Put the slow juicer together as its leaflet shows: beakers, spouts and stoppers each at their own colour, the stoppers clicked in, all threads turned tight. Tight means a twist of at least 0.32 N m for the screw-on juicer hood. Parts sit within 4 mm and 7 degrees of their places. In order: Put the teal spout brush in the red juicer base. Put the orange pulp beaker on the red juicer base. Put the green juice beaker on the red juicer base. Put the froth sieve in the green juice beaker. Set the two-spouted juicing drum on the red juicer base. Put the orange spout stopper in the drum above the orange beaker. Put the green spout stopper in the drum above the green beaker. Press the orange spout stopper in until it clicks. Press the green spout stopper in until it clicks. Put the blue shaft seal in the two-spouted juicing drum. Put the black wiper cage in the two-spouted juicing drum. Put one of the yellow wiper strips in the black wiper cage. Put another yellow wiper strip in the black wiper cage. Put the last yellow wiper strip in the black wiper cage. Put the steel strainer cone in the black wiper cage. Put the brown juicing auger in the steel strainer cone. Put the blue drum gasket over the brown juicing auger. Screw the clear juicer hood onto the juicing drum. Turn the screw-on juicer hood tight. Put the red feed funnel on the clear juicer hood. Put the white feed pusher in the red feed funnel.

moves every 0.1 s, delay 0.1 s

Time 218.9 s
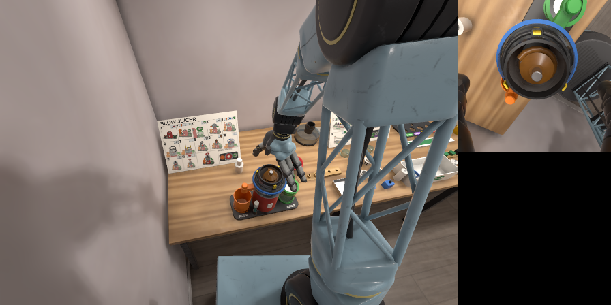C550 R548668378500600501567501425152t500408676i530624657m500590678r470624657e542509305

hold
R500498500
hold
hold
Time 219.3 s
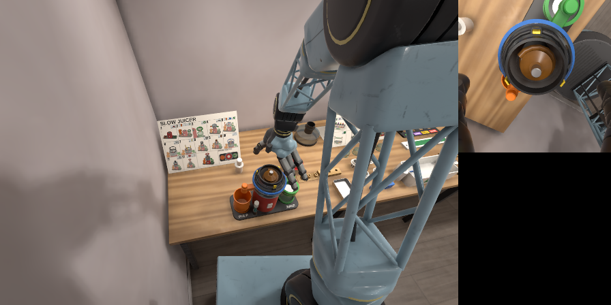C550 R548666378500600501567501425152t500408676i530624657m500590678r470624657e542508303

B501500499
B506500490
B515500474
R502500502 B523499458
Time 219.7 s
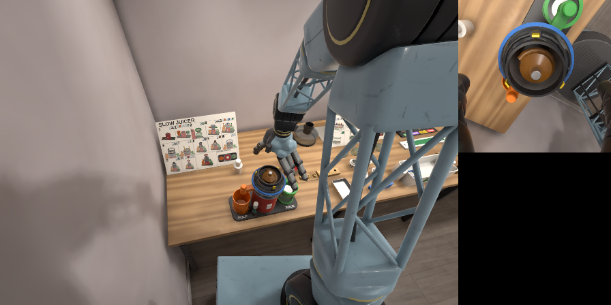C550 R549665379500600501567501425152t500408676i530624657m500590678r470624657e543508303

B525499452
B522499459
B514500474
hold
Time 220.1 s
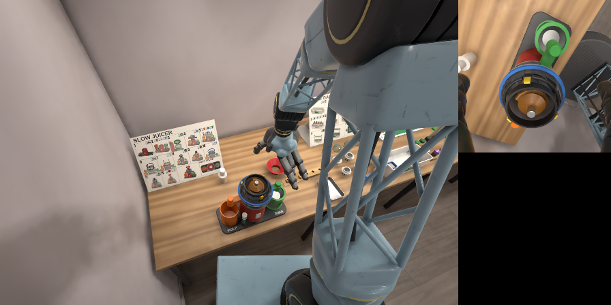C550 R549666378499600500567501425152t500408676i530624657m500590678r470624657e542508302

R499500498
hold
hold
R500500501
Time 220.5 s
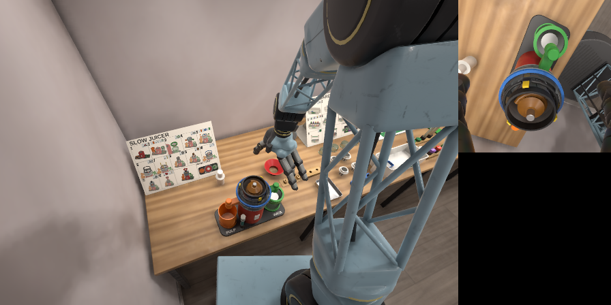C550 R549666378500600501567501425152t500408676i530624657m500590678r470624657e542508303

hold
hold
hold
hold
R503498508500497500500t500504500m500497500
